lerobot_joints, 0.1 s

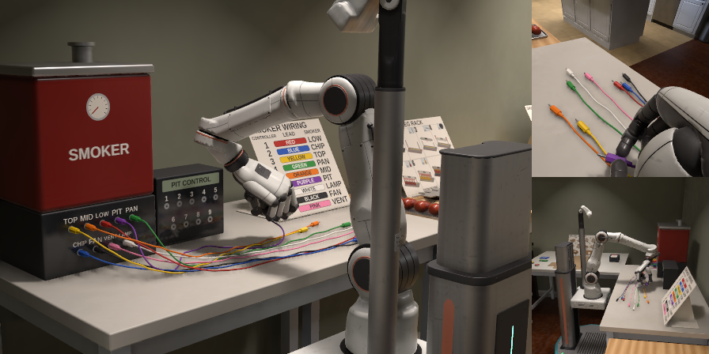R joints -5 9 102 -70 113 133, 520 -126 55, 29 -33 -90, -86 -51 -9, 0, tips 25 52 155, 26 79 157, 10 64 90, -14 61 80, -31 60 73. Torso joints 349. Base. Camera -844 1197 522, 71 -68 -18, -69 -72 0
{"j1.pos": -5.1, "j2.pos": 9.2, "j3.pos": 101.7, "j4.pos": -69.8, "j5.pos": 112.7, "j6.pos": 132.7, "grip.pos": 0, "thumb_x.pos": 24.6, "thumb_y.pos": 52.2, "thumb_z.pos": 154.7, "index_x.pos": 26.0, "index_y.pos": 78.9, "index_z.pos": 156.7, "middle_x.pos": 9.6, "middle_y.pos": 63.8, "middle_z.pos": 89.9, "ring_x.pos": -14.3, "ring_y.pos": 60.7, "ring_z.pos": 79.9, "little_x.pos": -31.4, "little_y.pos": 59.7, "little_z.pos": 72.7, "t1.pos": 349.5, "forward.pos": 0.0, "left.pos": 0.0, "turn_left.pos": 0.0}

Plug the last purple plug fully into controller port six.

{"j1.pos": -10.2, "j2.pos": 4.1, "j3.pos": 106.3, "j4.pos": -65.7, "j5.pos": 104.4, "j6.pos": 132.6, "grip.pos": 0, "thumb_x.pos": 25.5, "thumb_y.pos": 59.7, "thumb_z.pos": 151.2, "index_x.pos": 27.6, "index_y.pos": 71.5, "index_z.pos": 153.3, "middle_x.pos": 9.6, "middle_y.pos": 63.8, "middle_z.pos": 89.4, "ring_x.pos": -14.4, "ring_y.pos": 61.0, "ring_z.pos": 80.0, "little_x.pos": -30.9, "little_y.pos": 59.4, "little_z.pos": 73.3, "t1.pos": 349.5, "forward.pos": 0.0, "left.pos": 0.0, "turn_left.pos": 0.0}
